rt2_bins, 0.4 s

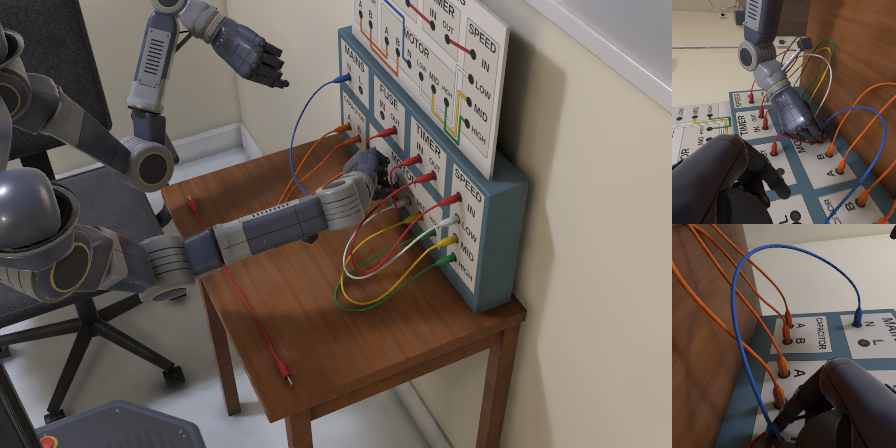R 678 13 76, 75 11 -66, 4 98 21, 1, tips 16 34 125, 16 56 126, 7 45 63, -10 43 56, -22 41 51. L 557 213 234, 76 1 -64, -1 100 0, 12, tips 15 -28 125, 15 -66 125, 6 -44 74, -10 -40 66, -21 -39 60. Base. Camera 137 -1064 1120, 27 67 -69, 91 -41 -3

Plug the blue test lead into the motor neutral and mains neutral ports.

0 132 127 128 128 128 128 255 128 132 125 128 124 126 128 128 128 128 128 128 128 128 128 128 128 128 128 128 128 224 128 128 128 128 128 128 128 128 128 128 128 128 128 128 128 128 128 128
